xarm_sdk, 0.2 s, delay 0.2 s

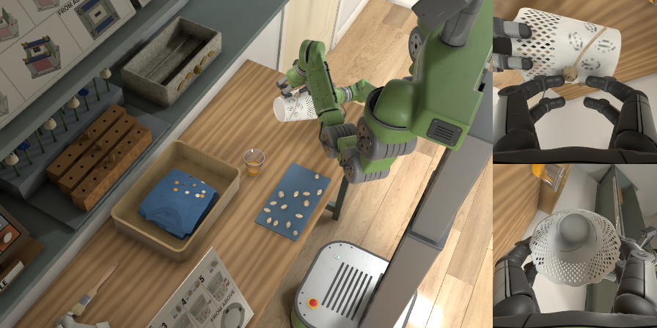R 437 -246 162, 57 81 14, -49 20 85, 112, tips 19 -65 147, 18 64 147, -18 64 147, -18 -62 147. L 490 -209 233, 27 -20 -94, 57 82 -1, 28, tips 18 22 131, 18 -22 131, -18 -22 130, -18 21 131. Base. Camera -22 1138 1606, 28 -55 -78, -87 -49 3
right.set_servo_cartesian([437.2, -245.8, 161.5, 80.7, 30.6, 140.0])
right.set_gripper_position(755)
right.move_thumb(18.5, -64.5, 147.0)
right.move_index(18.4, 63.5, 147.1)
right.move_middle(-18.4, 63.5, 147.0)
right.move_ring(-18.4, -62.4, 147.1)
left.set_servo_cartesian([489.5, -208.9, 232.7, -179.3, 20.0, 145.4])
left.set_gripper_position(186)
left.move_thumb(18.3, 21.8, 131.0)
left.move_index(18.4, -21.7, 130.9)
left.move_middle(-18.4, -21.7, 130.5)
left.move_ring(-18.4, 21.4, 130.7)
base.move(0.0, 0.0, 0.0)

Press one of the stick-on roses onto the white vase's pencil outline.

right.set_servo_cartesian([437.0, -246.1, 161.9, 80.4, 30.6, 139.8])
right.set_gripper_position(654)
right.move_thumb(18.3, -33.6, 150.0)
right.move_index(20.4, 22.5, 148.1)
right.move_middle(-16.4, 24.6, 148.0)
right.move_ring(-16.4, -26.4, 148.1)
left.set_servo_cartesian([487.5, -212.3, 234.7, -179.3, 19.9, 145.3])
left.set_gripper_position(210)
left.move_thumb(18.3, 23.8, 131.0)
left.move_index(18.4, -22.9, 129.7)
left.move_middle(-18.4, -22.8, 130.5)
left.move_ring(-18.4, 24.5, 130.7)
base.move(-0.1, 0.0, 0.0)
